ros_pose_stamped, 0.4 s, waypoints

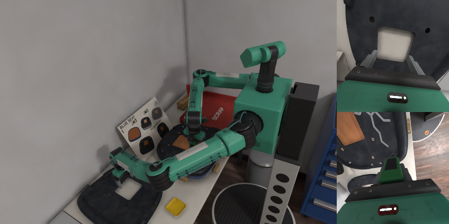R 336 210 976, 2 -1 -100, -100 10 -3, 42. L 647 490 818, 0 -1 -100, 4 100 -1, 88. Base. Camera -120 1047 1877, 49 -67 -56, -84 -53 -10
right_pose: {position: {x: 0.3357, y: 0.2104, z: 0.9758}, orientation: {x: -0.672, y: 0.740, z: -0.010, w: 0.007}}
right_gripper: {position: 0.0418}
left_pose: {position: {x: 0.6473, y: 0.4904, z: 0.8182}, orientation: {x: -0.019, y: -1.000, z: 0.003, w: 0.000}}
left_gripper: {position: 0.0880}
base: {forward: 0.0000, left: 0.0000, turn_left: 0.000}

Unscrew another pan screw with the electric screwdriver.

right_pose: {position: {x: 0.3357, y: 0.2104, z: 0.9678}, orientation: {x: -0.673, y: 0.740, z: -0.009, w: -0.002}}
right_gripper: {position: 0.0320}
left_pose: {position: {x: 0.6479, y: 0.4914, z: 0.8179}, orientation: {x: -0.017, y: -1.000, z: 0.002, w: 0.000}}
base: {forward: 0.0002, left: -0.0004, turn_left: 0.000}
